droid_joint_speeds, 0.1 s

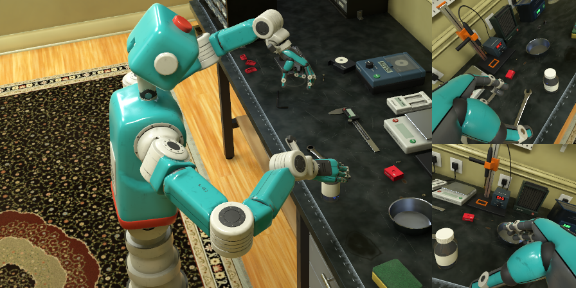R joints 68 71 -61 121 -126 46 -97, 405 -152 170, 24 57 -78, 96 -24 12, 63, tips 10 -8 81, 14 69 82, 3 70 83, -8 70 80, -19 69 68. L joints 94 42 -58 85 90 -81 32, 422 97 249, -21 -36 -91, -94 33 9, 49, tips 10 -2 82, 15 -60 83, 4 -60 83, -6 -26 44, -14 -25 39. Torso joints 276. Camera -71 -1331 1165, 16 80 -58, 97 -24 -7

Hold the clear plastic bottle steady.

[-1.01, -0.14, 0.26, -0.12, -1.47, -0.85, 1.46, 0.00, 0.000, 0.000, 0.000, 0.000, 0.000, 0.000, 0.000, 0.000, 0.000, 0.000, 0.000, 0.000, 0.000, 0.000, 0.000, -0.38, -0.11, 0.21, -0.41, 0.47, 0.16, -0.67, 0.22, 0.000, 0.000, 0.000, 0.000, 0.000, 0.000, 0.000, 0.000, 0.000, 0.000, 0.000, 0.000, 0.000, 0.000, 0.000, 0.000]
